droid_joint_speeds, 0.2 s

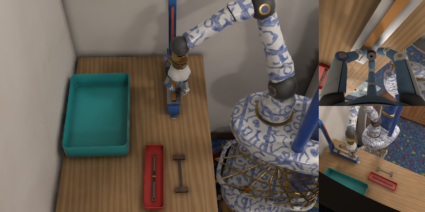R joints 42 29 66 109 -29 62 -170, 466 72 90, 0 1 -100, -90 -45 0, 29, tips 0 -22 146, 19 11 147, -20 11 147. Torso joints 398. Camera 159 1132 1448, 21 -56 -80, -94 -33 -2

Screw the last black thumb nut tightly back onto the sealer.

[0.01, 0.00, 0.00, 0.00, -0.01, 0.00, -0.03, 0.80, 0.000, 0.000, 0.000, 0.000, 0.000, 0.000, 0.000, 0.000, 0.000, 0.000]
